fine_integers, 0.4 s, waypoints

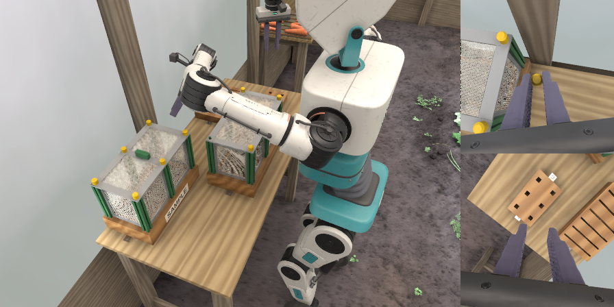R 451 -400 308, 0 0 -100, 78 62 0, 32. L 615 88 252, 47 20 -86, 40 -92 1, 17. Base. Camera -82 867 1025, 37 -61 -70, -87 -48 -4
45105,-40037,30752,-13684,-28243,36,3199,61517,8777,25208,-28741,-6017,-7847,1656,0,0,0

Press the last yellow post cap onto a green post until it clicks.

45121,-40046,30747,-13690,-28252,46,3199,49968,11922,27156,-28712,-6060,-7692,0,-2,-3,-1
